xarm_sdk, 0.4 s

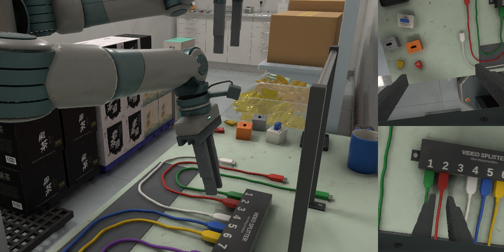R 660 108 864, 26 0 -97, 0 -100 0, 20. L 583 398 1119, 0 0 -100, 0 -100 0, 128. Camera 876 -518 1256, -37 85 -36, 91 41 1
right.set_servo_cartesian([660.4, 107.9, 864.2, 179.8, -14.9, 0.0])
right.set_gripper_position(135)
left.set_servo_cartesian([582.8, 398.3, 1118.6, 179.9, 0.1, 0.1])
left.set_gripper_position(850)

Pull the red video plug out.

right.set_servo_cartesian([662.3, 107.6, 857.8, 179.7, -14.9, 0.0])
left.set_servo_cartesian([582.8, 398.2, 1118.6, 179.9, 0.1, 0.1])
